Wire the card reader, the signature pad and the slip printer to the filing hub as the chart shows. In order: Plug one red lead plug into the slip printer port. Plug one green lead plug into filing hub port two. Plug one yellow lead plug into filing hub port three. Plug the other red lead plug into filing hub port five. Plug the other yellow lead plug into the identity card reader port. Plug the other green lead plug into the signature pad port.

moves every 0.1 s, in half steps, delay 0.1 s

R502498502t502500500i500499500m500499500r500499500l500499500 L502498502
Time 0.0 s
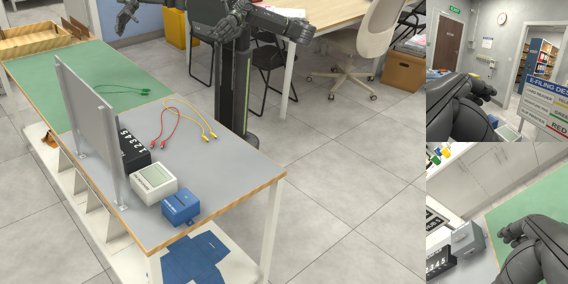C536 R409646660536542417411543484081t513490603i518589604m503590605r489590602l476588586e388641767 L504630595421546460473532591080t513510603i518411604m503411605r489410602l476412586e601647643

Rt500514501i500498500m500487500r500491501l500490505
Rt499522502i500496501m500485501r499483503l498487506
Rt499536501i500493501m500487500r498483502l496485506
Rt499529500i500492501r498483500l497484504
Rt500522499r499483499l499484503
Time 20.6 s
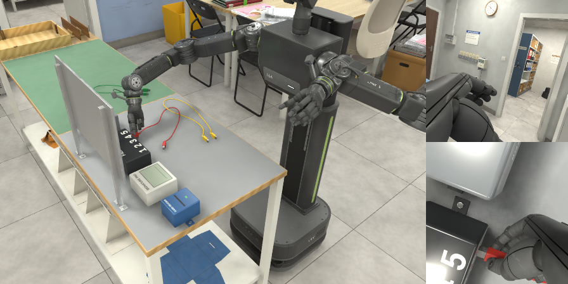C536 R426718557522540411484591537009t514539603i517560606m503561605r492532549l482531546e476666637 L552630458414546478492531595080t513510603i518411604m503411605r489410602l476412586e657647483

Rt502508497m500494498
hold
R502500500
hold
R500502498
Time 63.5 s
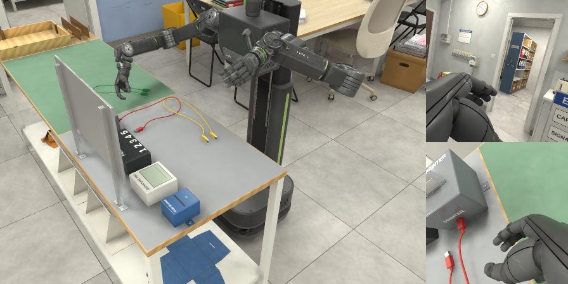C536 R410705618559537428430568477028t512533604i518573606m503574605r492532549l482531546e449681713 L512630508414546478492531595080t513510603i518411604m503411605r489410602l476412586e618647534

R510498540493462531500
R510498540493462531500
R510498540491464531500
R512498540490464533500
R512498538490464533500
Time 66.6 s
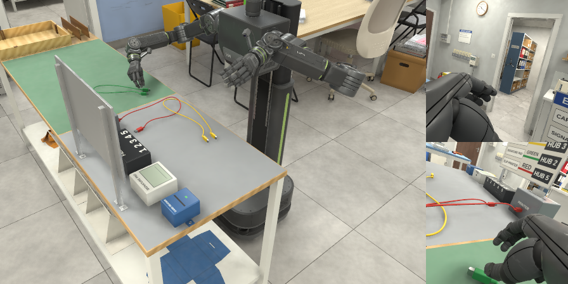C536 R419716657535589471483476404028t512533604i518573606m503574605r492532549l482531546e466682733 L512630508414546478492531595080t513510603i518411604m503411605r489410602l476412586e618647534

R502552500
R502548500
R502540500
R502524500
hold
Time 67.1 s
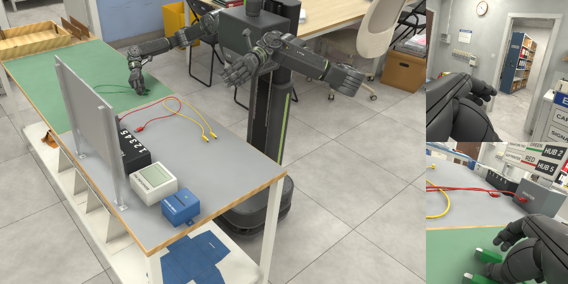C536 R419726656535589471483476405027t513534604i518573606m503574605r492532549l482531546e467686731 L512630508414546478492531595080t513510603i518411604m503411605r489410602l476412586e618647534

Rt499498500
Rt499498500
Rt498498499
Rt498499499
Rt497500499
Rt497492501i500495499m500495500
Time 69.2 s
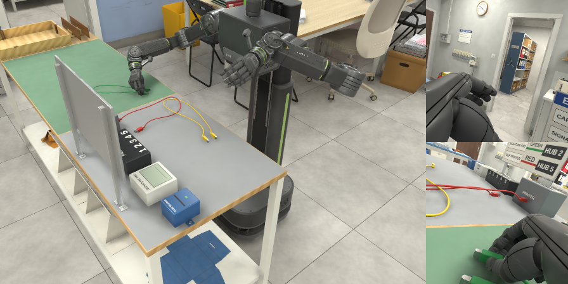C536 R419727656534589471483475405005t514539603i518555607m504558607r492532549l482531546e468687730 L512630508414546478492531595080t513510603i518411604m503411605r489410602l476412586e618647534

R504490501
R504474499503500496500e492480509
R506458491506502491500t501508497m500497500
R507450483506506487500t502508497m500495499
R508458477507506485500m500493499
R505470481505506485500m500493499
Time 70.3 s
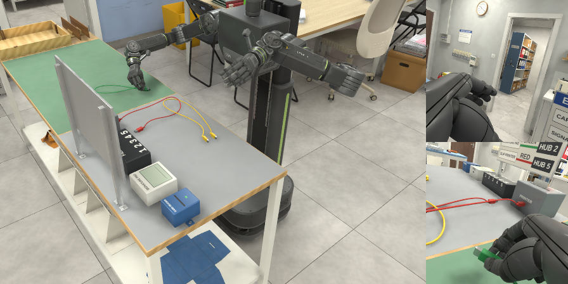C536 R421718652543587474477482404004t516538603i518554606m503554607r492532549l482531546e464682731 L512630508414546477492531595080t513510603i518411604m503411605r489410602l476412586e618647534

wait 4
R504498490503504492500
R506496479507506485500
R508492465510510475500
R510490453511512469500
R513488447512516464500
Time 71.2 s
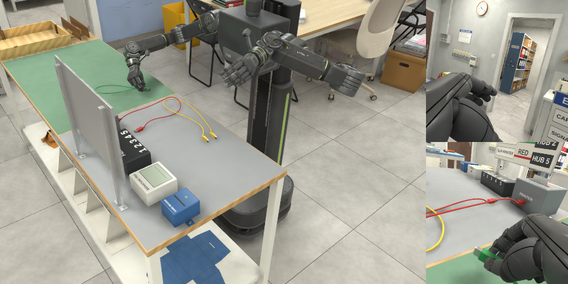C536 R421717649548584475474487404004t516538603i518554606m503554607r492532549l482531546e462682729 L512630508414546477492532595080t513510603i518411604m503411605r489410602l476412586e618647534

R516488442515518460500e469500466
R516488442515518458500e467494466
R516490442515518456500e469498464
R518490442515518456500e472502461
R518490442515518458500e474500463
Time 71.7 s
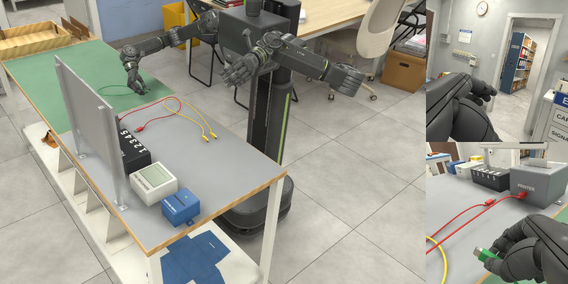C536 R425715637568570476461507408004t516538603i518554606m503554607r492532549l482531546e456682722 L512630508414546477492532595080t513510603i518411604m503411605r489410602l476412586e618647534

R517488444515518458500e476500462
R517490444515518458500e478506460
R517490444515518458500
R518490442515518458500
R518490442515520458500
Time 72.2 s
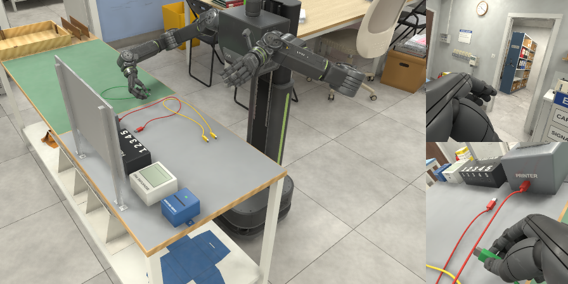C536 R429712625583549474456530416004t516538603i518554606m503554607r492532549l482531546e451683714 L512630508414546477492531595080t513510603i518411604m503411605r489410602l476412586e618647534

R520492440515520458500
R522492441515522460500
R522494439515522460500
R523494437516524462500
R523496437516526462500
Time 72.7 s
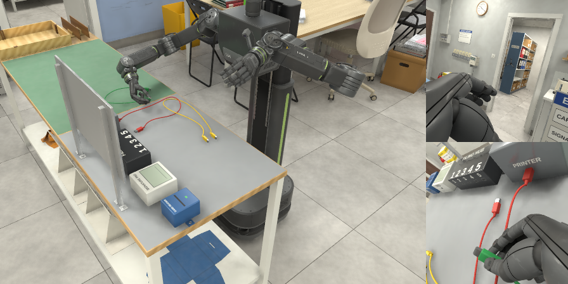C536 R433710612590525465457553427004t516538603i518554606m503554607r492532549l482531546e449687705 L512630508414546477492531595080t513510603i518411604m503411605r489410602l476412586e618647534

R525496435518526464500
R525498433518528464500
R525498433520530467500
R528500432522532467500
R528500430521532469500
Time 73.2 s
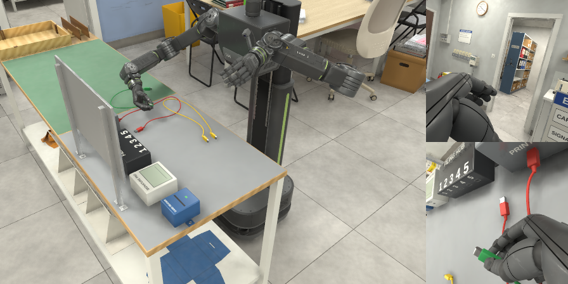C536 R438709598587507450461573443004t516538603i518554606m503554607r492532549l482531546e448690698 L512630508414546477492531595080t513510603i518411604m503411605r489410602l476412586e618647534

R528500428521532471500
R528502428523534473500
R528502428524534476500
R528504428524536476500
R530504428526536478500
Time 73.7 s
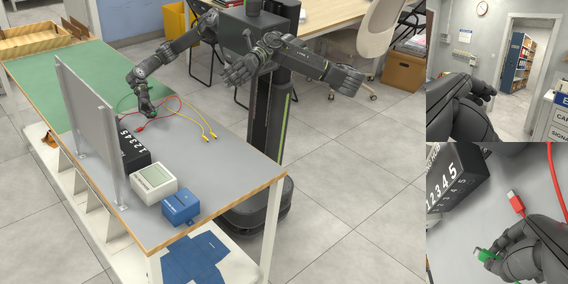C536 R443709582573500432468588465004t516538603i518554606m503554607r492532549l482531546e448691690 L512630508414546477492531595080t513510603i518411604m503411605r489410602l476412586e618647534

R531504426526538478500
R531504426526538480500
R531504426526538480500
R531504426526536480500
R531504426526536478500
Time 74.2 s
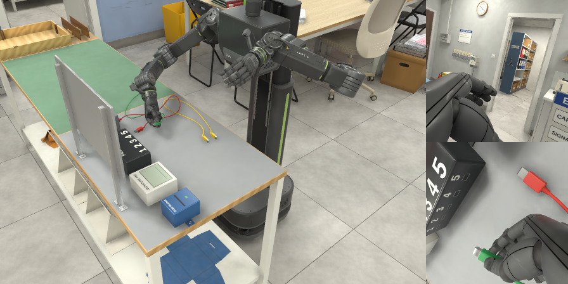C536 R449711565553504416476597490004t516538603i518554606m503554607r492532549l482531546e447691679 L512630508414546477492531595080t513510603i518411604m503411605r489410602l476412586e618647534

R527506423526536480500
R515516421525536482500
R501528421521532483500
R487536435516522488500
R480534452509514493500
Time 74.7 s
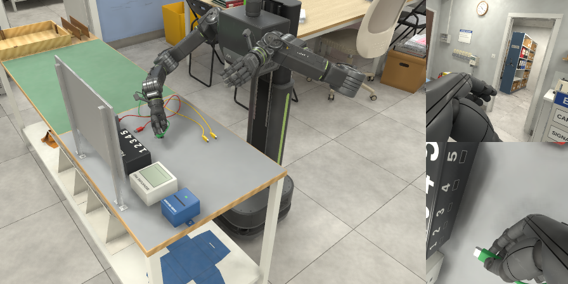C536 R452714548533514407490599512004t516538603i518554606m503553607r492532549l482531546e450691660 L513630508414546477492531595080t513510603i518411604m503411605r489410602l476412586e618647534

R482524475
hold
hold
R497500504500500500500
hold
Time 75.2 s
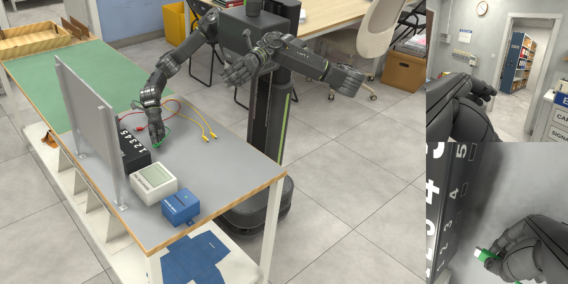C536 R449719541527517405494599516004t516538603i518554606m503553607r492532549l482531546e453690653 L512630508414546478492531595080t513510603i518411604m503411605r489410602l476412586e618647534

R500498502
hold
hold
hold
R499496504
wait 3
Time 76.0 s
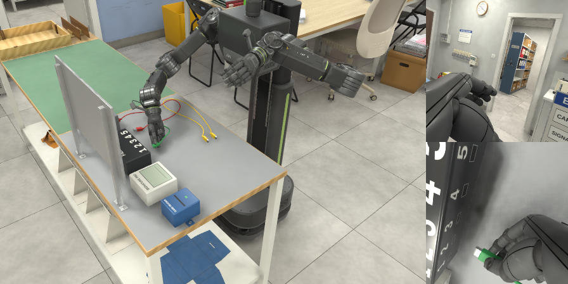C536 R449719542528517405494598516004t516538603i518554606m503553607r492532549l482531546e453690653 L512631508414546478492531595080t513510603i518411604m503411605r489410602l476412586e618648534

R488500496497498504500
R478502488494494509500
R470502483494492513500
R470502485494492513500
R476502488
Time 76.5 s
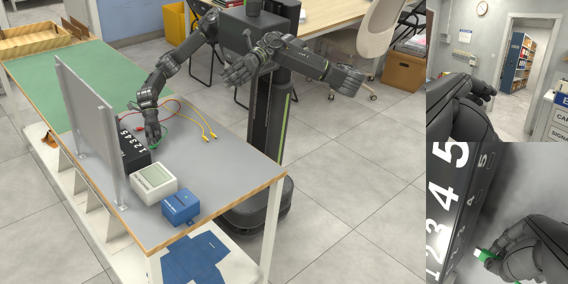C536 R445719539530516406489598514004t516538603i518554606m503553607r492532549l482531546e453689651 L512631508414546478492531595080t513510603i518411604m503411605r489410602l476412586e618647534

R483500491
R489498494
R490498496
R490498496
R491500494
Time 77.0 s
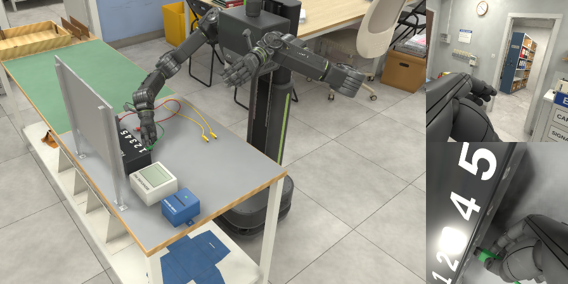C536 R442719537531516406486598512004t516538603i517554606m503553607r492532549l482531546e453688648 L513630508414546478492531595080t513510603i518411604m503411605r489410602l476412586e618647534

R491498494
R491498492
R491498494
hold
R496498499
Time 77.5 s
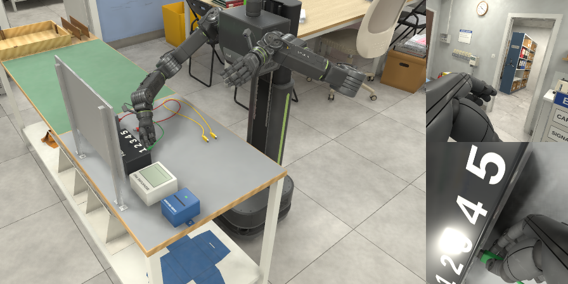C536 R441720536531516406486598512004t513538603i517554606m503554608r492532549l482531546e454687646 L513630508414546477492531595080t513510603i518411604m503411605r489410602l476412586e618647534

R500496502
hold
hold
hold
Rt500494501i500506500m500505500
Rt500484502i500510500m500508500
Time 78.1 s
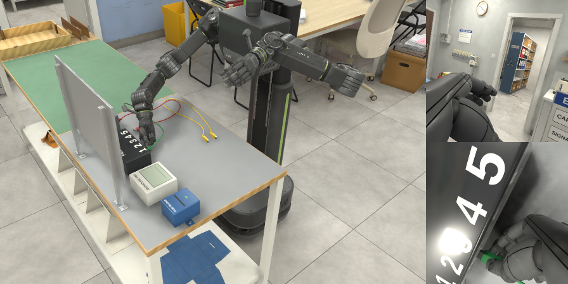C536 R441719536531516406486598512004t513538603i517555606m503554608r492532549l482531546e454687646 L513630508414546478492531595080t513510603i518411604m503411605r489410602l476412586e618647534

Rt500479502i500510500m500510500
R502500502t499488501i500505500
Rt500502500i500498500m500505501
Rt500509499i500495500m500502501
Rm500500501
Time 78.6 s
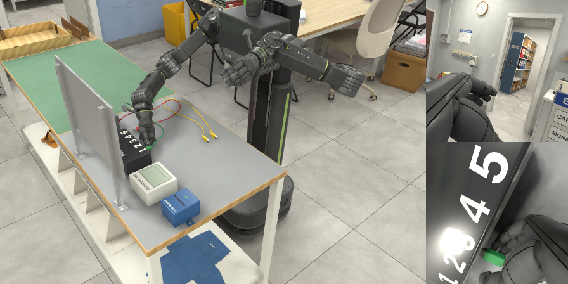C536 R441719536531516406486598512028t513522605i517564607m503560608r492532549l482531546e454687646 L513630508414546478492531595080t513510603i518411604m503411605r489410602l476412586e618647534

Rm500497501
Rt500502500i500499500m500496500
Rm500495499
hold
Rm500501499
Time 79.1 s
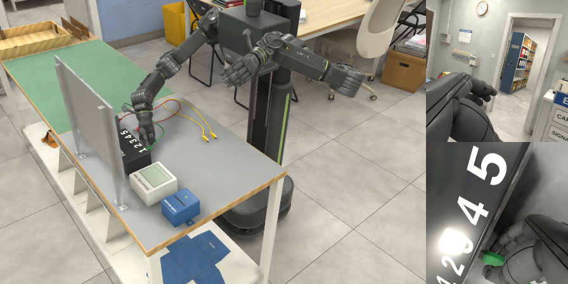C536 R441720536531516406486598512016t513530604i517559606m503556608r492532549l482531546e454687646 L512631508414546478492531595080t513510603i518411604m503411605r489410602l476412586e618647534

Rm500503499
Rm500504499
R503498507502502500500m500505499
R506500513506506499500m500506500
R509500518508508499500m499508500
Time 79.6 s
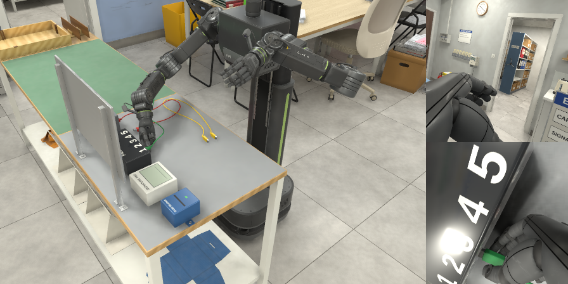C536 R441719536531516406486598512016t513530605i517559606m504557607r492532549l482531546e454687646 L513630508414546478492531595080t513510603i518411604m503411605r489410602l476412586e618647534

R511502520511510498500m499508501
R509502518510508500500m498507502
hold
Rm499502502
Rm500498501
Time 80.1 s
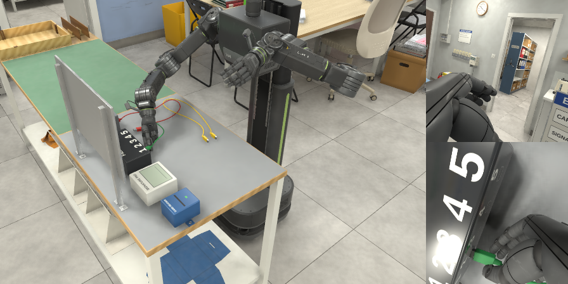C536 R442719539525522406487597519018t513530605i517559606m503562608r492532549l482531546e453687648 L513630508414546478492531595080t513510603i518411604m503411605r489410602l476412586e618647534

hold
hold
Rt500508498i500495499m500506498
R502498502t502516495i500493499m501498497
Rm501485495
